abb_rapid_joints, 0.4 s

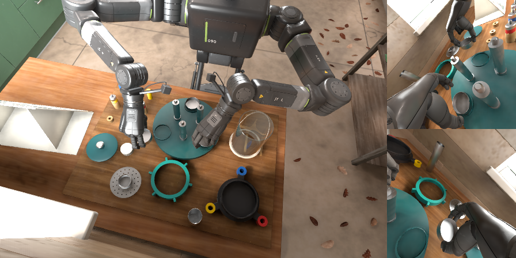R joints 127 50 -115 109 72 -58 59, 564 -206 87, 0 -1 -100, 99 12 0, 52, tips 15 11 124, 24 78 125, 6 78 126, -10 42 56, -22 41 51. L joints 95 30 -75 109 64 -75 41, 512 13 83, 1 2 -100, -80 60 0, 73, tips 15 -2 124, 24 -91 125, 6 -91 125, -10 -40 66, -22 -39 60. Torso joints 169. Base. Camera 828 25 755, -44 -8 -89, -21 98 1
T_ROB_R: MoveAbsJ [126.7,49.7,-115.3,108.9,72.2,-58.1,59.0], vmax, fine, tool0;
T_ROB_R: g_MoveTo 51.7;
T_ROB_R: Set_thumb [15.0,11.1,124.4];
T_ROB_R: Set_index [23.8,77.6,125.4];
T_ROB_R: Set_middle [6.1,77.9,125.5];
T_ROB_R: Set_ring [-10.1,41.7,56.3];
T_ROB_R: Set_little [-21.7,41.4,51.2];
T_ROB_L: MoveAbsJ [94.9,30.1,-75.4,109.1,64.3,-75.2,41.4], vmax, fine, tool0;
T_ROB_L: g_MoveTo 73.2;
T_ROB_L: Set_thumb [15.2,-2.5,124.1];
T_ROB_L: Set_index [23.8,-90.6,125.1];
T_ROB_L: Set_middle [6.3,-90.8,125.0];
T_ROB_L: Set_ring [-9.8,-40.1,65.7];
T_ROB_L: Set_little [-21.6,-39.4,59.7];
Set_torso [169.0];
Set_base [0.0,0.0,0.0];

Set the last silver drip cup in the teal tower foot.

T_ROB_R: MoveAbsJ [125.0,49.4,-115.2,119.6,67.8,-56.8,63.6], vmax, fine, tool0;
T_ROB_R: g_MoveTo 36.7;
T_ROB_R: Set_thumb [15.8,22.6,123.6];
T_ROB_R: Set_index [23.6,71.6,125.1];
T_ROB_R: Set_middle [6.0,71.3,124.3];
T_ROB_R: Set_ring [-10.5,42.0,55.9];
T_ROB_R: Set_little [-21.4,41.5,50.7];
T_ROB_L: MoveAbsJ [94.8,30.0,-75.6,109.0,64.2,-75.1,41.4], vmax, fine, tool0;
T_ROB_L: g_MoveTo 73.1;
T_ROB_L: Set_thumb [15.3,-2.6,124.1];
T_ROB_L: Set_index [23.7,-90.8,125.0];
T_ROB_L: Set_middle [6.3,-90.6,125.0];
T_ROB_L: Set_ring [-9.9,-40.0,65.4];
T_ROB_L: Set_little [-21.4,-39.4,59.8];
